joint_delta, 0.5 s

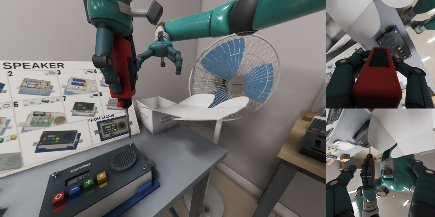R joints 78 68 -63 58 -38 116 -19, 434 -313 246, -51 65 -57, -78 -62 -1, 111, tips 0 -65 146, 12 64 147, -12 64 147. L joints 109 7 -68 69 -87 95 -146, 394 -173 218, 3 -1 -100, -64 77 -3, 35, tips 0 25 144, 12 -27 146, -12 -27 147. Torso joints 482. Base. Head -46 22. Camera 173 -67 254, 64 -67 -37, -72 -69 0

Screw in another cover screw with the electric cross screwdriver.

R499499500499500500500501t500500501i500500500m500500500 L497498497494496496492485t500463481i500531488m500532488 B500500500
